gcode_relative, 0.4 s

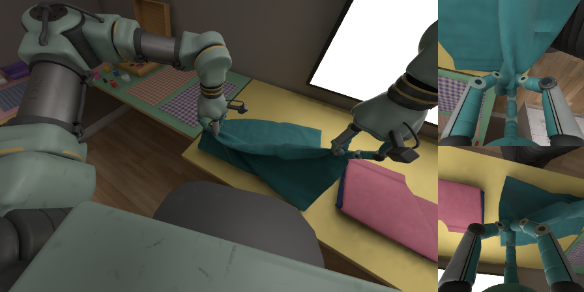R 360 -223 244, 0 0 -100, 62 79 0, 2, tips 0 -10 144, 7 3 143, -8 4 142. L 432 120 150, 0 0 -100, -89 -45 0, 5, tips 0 12 143, 10 -4 143, -9 -3 142. Base. Camera 97 17 543, 56 14 -81, 24 -97 0

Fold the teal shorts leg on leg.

T1 G91 G1 X-19.2 Y-9.9 Z0.5 A0.1 B-0.1 C-1.7 S17.0
T2 G91 G1 X-10.4 Y-12.2 Z0.4 A0.2 B0.1 C-1.4 S12.6
M100 (base) 14.2 1.1 1.6
